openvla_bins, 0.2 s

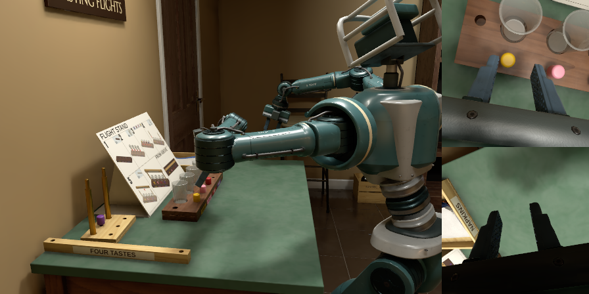R 214 -55 1617, -27 91 30, 93 33 -18, 35. L -61 105 1163, -49 81 31, 18 -26 95, 40. Base. Camera 488, -3 -97 -25

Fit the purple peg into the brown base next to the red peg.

128 128 128 128 128 128 81 118 134 97 128 128 128 93 128 128 128
